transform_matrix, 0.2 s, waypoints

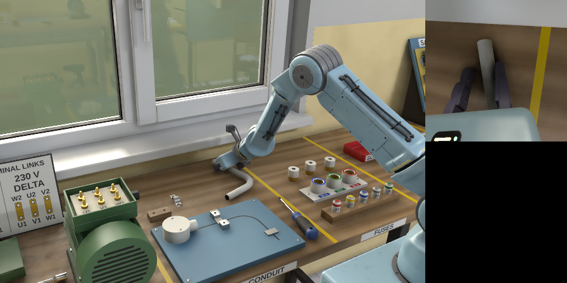R 711 152 15, 69 20 -70, 28 -96 0, 34. Base. Camera -311 760 651, 80 -43 -42, -47 -88 1
matrix: 0.671 0.279 0.687 0.711 0.193 -0.960 0.201 0.152 0.716 -0.002 -0.698 0.015; gripper: 0.034
base: 0.000 0.000 0.000

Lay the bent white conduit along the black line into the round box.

gripper: 0.000
